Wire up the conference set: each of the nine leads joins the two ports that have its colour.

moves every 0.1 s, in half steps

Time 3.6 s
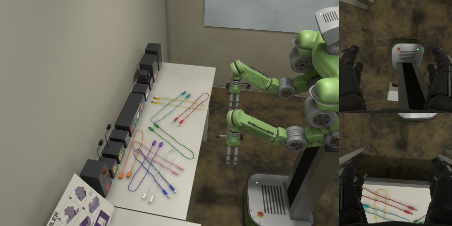C544 R586816600500600500488500401126t518426647i518574647m482574647r482426647e656781585 L568816500500600500512500599126t518574647i518426647m482426647r482574647e640778488

R502498499 L502498499
R502494499 L502494499
R502482499e500482500 L503482501e500482500
R503464501e500466500 L503464501e500466500
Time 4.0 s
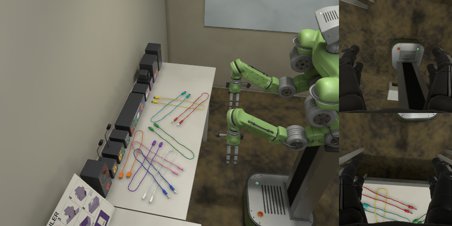C544 R586814600500600500488500401126t518426647i518574647m482574647r482426647e656779585 L568814500500600500512500599126t518574647i518426647m482426647r482574647e640777488

R503450501e500454500 L502450499e498456501
R503446501e500450500 L502446499e497456499
R502452499e500452500 L502450499e498456501
R502456499e500456500 L502454499e500456500
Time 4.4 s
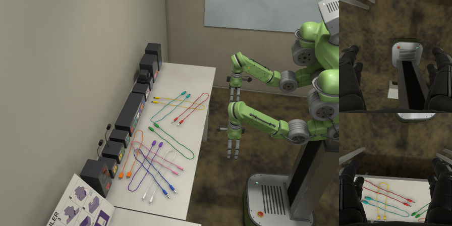C544 R586802600500600500488500401126t518426647i518574647m482574647r482426647e656768585 L568802500500600500512500599126t518574647i518426647m482426647r482574647e639767488

R502460499e500460500 L502460499e502456499
R502470499e500470500 L503470501e504462500
R503486501
hold
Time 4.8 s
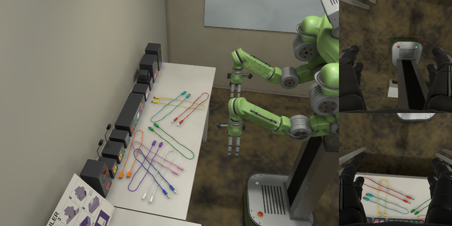C544 R586797600500600500488500401126t518426647i518574647m482574647r482426647e656762585 L568797500500600500512500599126t518574647i518426647m482426647r482574647e640760488

R502498499
hold
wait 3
L502498499
hold
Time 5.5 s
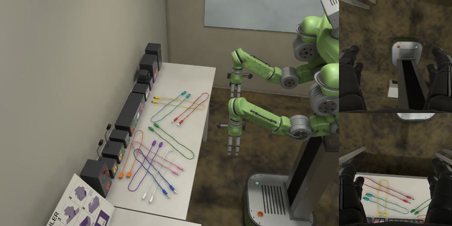C544 R586797600500600500488500401126t518426647i518574647m482574647r482426647e656762585 L568797500500600500512500599126t518574647i518426647m482426647r482574647e640760488

hold
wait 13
R477504508t500503500i500498500m500498500r500502500 L483500482500492500500t500497500i500503500m500503500r500497500
R453514522t500508500i500492500m500492500r500508500 L460504461500480500500t500492500i500509500m500509500r500491500
R446530546t500512500i500488500m500488500r500512500 L441510439500458500500t500488500i500512500m500512500r500488500
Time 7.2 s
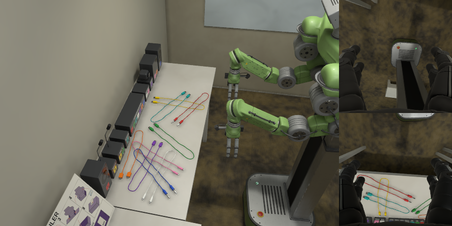C544 R581798602500600500488500401125t518430647i518571647m482571647r482429647e651763586 L564797496500600500505500600125t518571647i518430647m482430647r482570647e636760487

R453542567t500511500i500489500m500489500r500511500e455514523 L435516424500436500500t500489500i500511500m500511500r500489500e467506493
R474548585t500508500i500489500m500489500r500510500e480502513 L450522414498420501500t500492500i500511500m500511500r500489500e457512480
R497548593t500506500i500489500m500489500r500511500e495496512 L473524410498410501500t500494500i500511500m500511500r500489500e471516477
R513546598t500504500i500489500m500489500r500511500e500496512 L497526408499406503500t500495500i500511500m500511500r500489500e491520475
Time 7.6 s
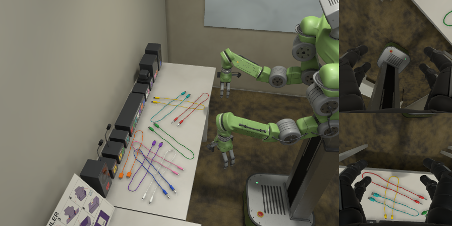C544 R575809619501600500488500401098t518442647i518556647m482556647r482443647e644764592 L552802479501600500451500587098t518558647i518444647m482444647r482556647e626762484

R521542598t500505500i500489500m500489500r500511500 L510530407499406503500t500495500i500511500m500511500r500489500
R529540596t500507500i500489497m500489497r500511498 L517534411498408501500t500493500i500511496m500511496r500489496
R536540594t500508500i500489493m500489493r500511493 L519536414498408501500t500492500i500511492m500511492r500489492
R550540589t500509500i500488487m500488487r500512488 L520536418498406501500t500491499i500512486m500512486r500488486
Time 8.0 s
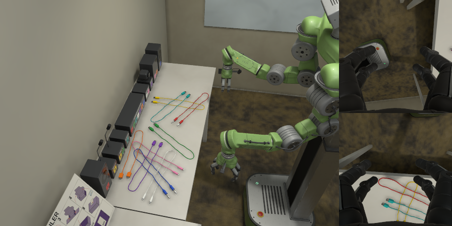C544 R580818640500600499488499401076t518450647i518542644m482542644r482458645e643765598 L555810459500600501406500535076t518550647i518459643m482459643r482542643e627768478

R562538582t500509497i500488486m500488486r500512486 L524536420500406500500t500491496i500512487m500512487r500488487
R572534576t500509493i500489490m500489490r500511490 L531534423499408498500t500491493i500511491m500511491r500489491
R576530574t500508490i500490495m500490495r500510494 L536534425497408499500t500491490i500511496m500511496r500489496
R574526575t500510487i500491499m500491499r500509498 L540536427498408501500t500488487i500510499m500510499r500490499
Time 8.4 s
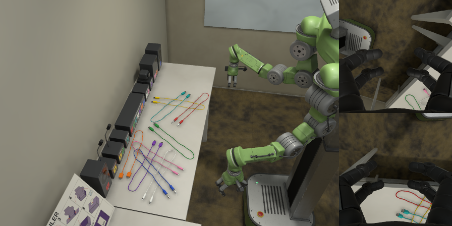C544 R594825657500600499488499401051t518461641i518528631m482528631r482472631e647768602 L561818442500600500406500465050t518538640i518472631m482472631r482528631e628775474

R570522576t500511490i500488500m500488500r500511500 L542534431500408500500t500489491i500512500m500512500r500488500
R551514568t500509494i500490500m500490500r500511500 L543534433499408498500t500492494i500505500m500505500r500495500
R533508555t500507498i500495500m500495500r500505500 L544532434499408498500t500494498i500505500m500505500r500495500
R516502532t500507500i500496500m500496500r500504500 L543528433497410499500t500495500i500504500m500504500r500496500
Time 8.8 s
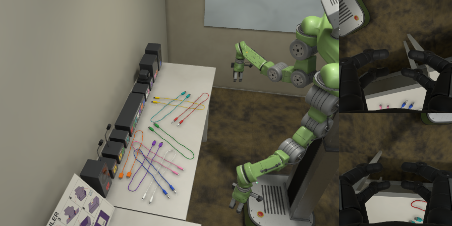C544 R606829671500600499488499401028t518473631i518517631m482517631r482483631e648768608 L570825427500600501450501413029t518527630i518482631m482482631r482518631e631781470

Rt500510500i500498500m500498500r500502500e500532504 L541524429497416499500t500494500
Rt500502499i500497499m500497499r500503499e501534497 L529518433500448500500t500493500i500502500m500502500r500498500
Rt500506496i500489494m500489494r500512494e501524497 L516508443500482500500t500494500e496498484
Rt500504500i500500499m500500499r500501500 L507502467t500495500e495490487
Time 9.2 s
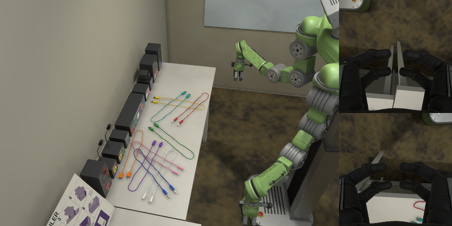C544 R606829673500600500488500401017t518480630i518513629m482513629r482487629e648772609 L575829413500600501489501401018t518519631i518485631m482485631r482515631e631782464

Rt500505499i500496498m500496498r500505498 Lt500499499i500502499m500502499r500497499e498494497
Rt500509496i500491495m500491495r500509495 L503498501t500496497i500508496m500508496r500492496
R503502501t500501501i500504503m500504503r500496502 Lt500499499i500502499m500502499r500498499
Ri500506503m500506503 Lt500498501i500498501m500498501r500502501
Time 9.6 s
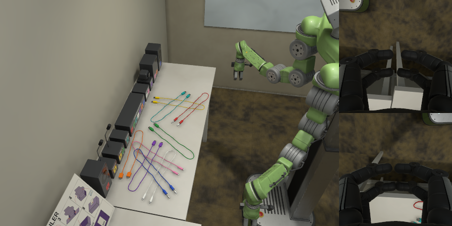C544 R606829673500600500488500401002t518488627i518506626m482507627r482493627e648772609 L576829412500600500488500401010t518515629i518489628m482490628r482510628e631781464

Rm500508504
hold
R503498498 L502498499
Rr500499500
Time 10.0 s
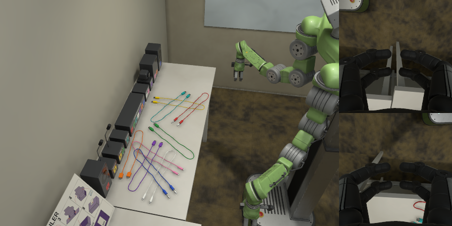C544 R607829673500600500488500401014t518485631i518515630m482515630r482486631e648772608 L576829412500600500488500401014t518515631i518485630m482485630r482514630e631781464

R503498501
hold
hold
B502500500
B506500499
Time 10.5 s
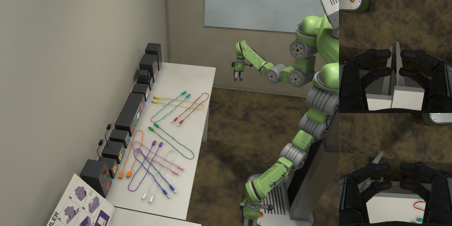C544 R607829673500600500488500401014t518485631i518515630m482515630r482485631e648772608 L576829412500600500488500401014t518515631i518485630m482485630r482514630e630781464

B513499498
B520498497
R496502500500500500500 B526498496
B532498495
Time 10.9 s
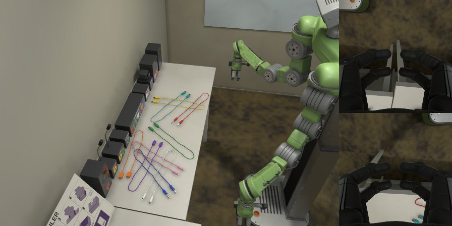C544 R601829674500600500487500401014t518485631i518515630m482515630r482485631e641772610 L567829414500600500487500401014t518515631i518485630m482485630r482514630e622781466

B538497494
R498500501 B543496493
B547496492
B551496492
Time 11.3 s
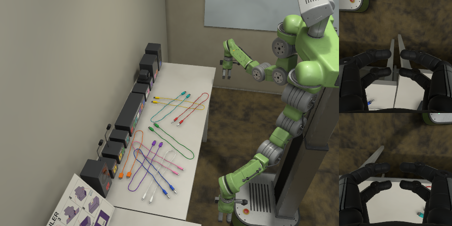C544 R587829679500600500486500401014t518485631i518515630m482515630r482485631e625772615 L550829419500600500485500401014t518515631i518485630m482485630r482514630e603781471

B554496492
B557496491
B558496490
B559496491
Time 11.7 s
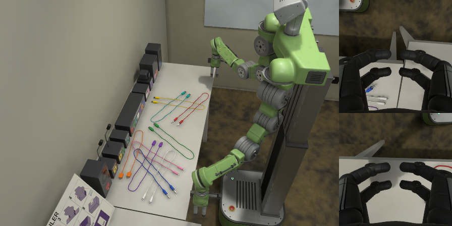C544 R565829687500600500483500402014t518485631i518515630m482515630r482485631e603772621 L519829429500600500482500402014t518515631i518485630m482485630r482514630e577781477

B559495491
B558495491
B556496491
B554496491
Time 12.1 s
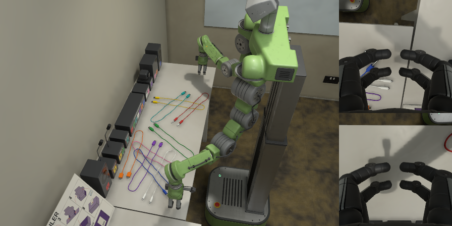C544 R544829695500600500480500402014t518485631i518515630m482515630r482485631e581772628 L492829438500600500480500402014t518515631i518485630m482485630r482514630e551781485

B551496492
B546496493
B542497493
B537497494
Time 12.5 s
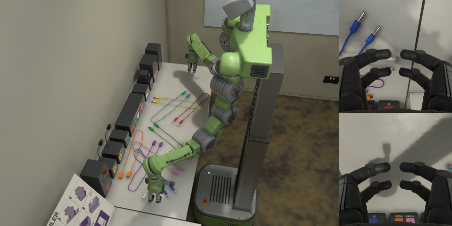C544 R529829702500600500478500402014t518485631i518515630m482515630r482485631e563772634 L472829446500600500478500402014t518515631i518485630m482485630r482514630e530781492

B532498495
B526498496
B519499497
B512499498
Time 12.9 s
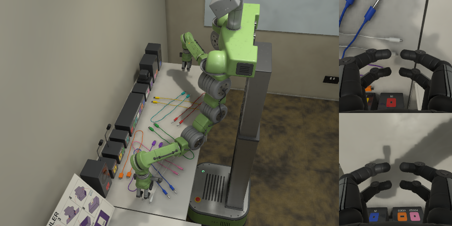C544 R518829707500600500476500403014t518485631i518515630m482515630r482485631e553772638 L456829451500600500476500403014t518515631i518485630m482485630r482514630e518781496

B505499499
hold
hold
hold
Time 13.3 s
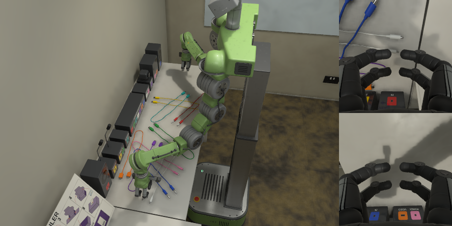C544 R518829707500600500476500403014t518485631i518515630m482515630r482485631e552772638 L456829452500600500476500403014t518515631i518485630m482485630r482514630e517781497

hold
hold
R523502508 L501500527500506500500
R554502518 L503500555500512500500
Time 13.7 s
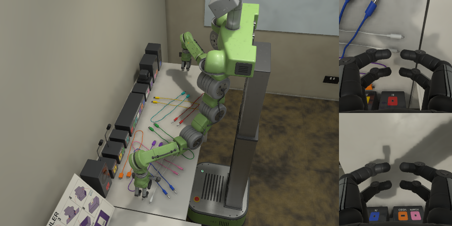C544 R518829707500600500476500403014t518485631i518515630m482515630r482485631e552772638 L455829453500600500476500403014t518515631i518485630m482485630r482514631e517782498

R581502526 L488498578499520498500
R597504531 L467496592499524498500
R601506533 L462498599499526498500
R595506532 L464500600501526497500
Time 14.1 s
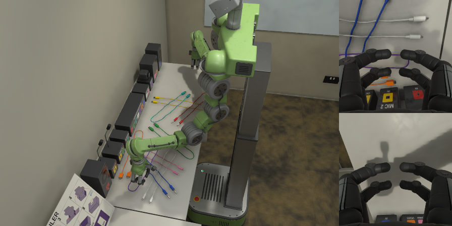C544 R536830713500600500476500403014t518485631i518515630m482515630r482485631e557772640 L451829470501600499461499408014t518515631i518485630m482485630r482514631e518783505

R578506525501498497500 L470502602501528497500
R557506516 L478500604501530497500
R533502509 L486500606502530499500
R513500502500500500500 L494500604500530500500
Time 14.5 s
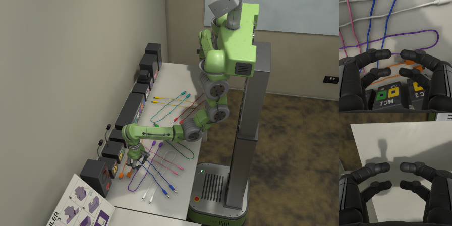C544 R551832718500600500477500403014t518485631i518515630m482515630r482485631e561772642 L445829496503600497440500420014t518515631i518485630m482485630r482514631e517783511

L503500604499530498500
L510500604499530498500
L523500602501530497500
L537500599501532497500
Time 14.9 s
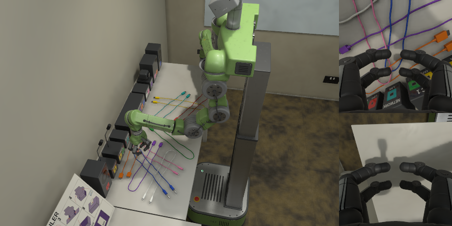C544 R551832718500600500477500403014t518485631i518515630m482515630r482485631e561772642 L447829519504600495423500436014t518515631i518485630m482485630r482514631e520783517

L551498591500532500500
L561498585500532500500
L571500577501530497500
R501498497 L574500575501530497500
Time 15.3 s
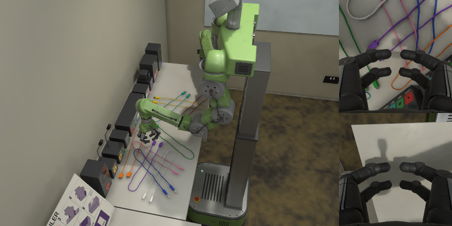C544 R551832718500600500477500403014t518485631i518515630m482515630r482485631e561772642 L460829538503600493410499456014t518515631i518485630m482485630r482514631e529784519

L577500572499530498500
L577500572499532498500
L574500575499532498500
L570500580499532498500
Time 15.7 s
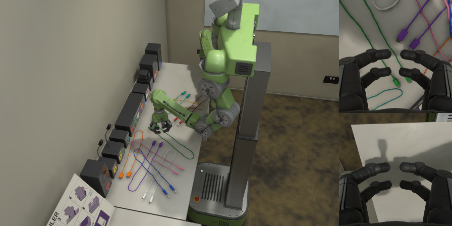C544 R551832718500600500477500403014t518485631i518515630m482515630r482485631e561772642 L476829555501599490402499479014t518515631i518485630m482485630r482514631e537784518

L562500587499534498500
L555500591498536497500
L545500596499536498500
L538500600499536498500
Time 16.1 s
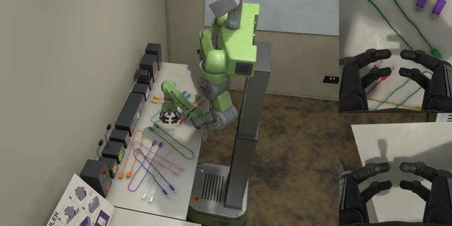C544 R551832718500600500477500403014t518485631i518515630m482515630r482485631e561772642 L488830575499599487400500505014t518515631i518485630m482485630r482514631e535783523

L535498604499534498500
L531498604500534500500
L527498606500534500500
L528498608500532500500
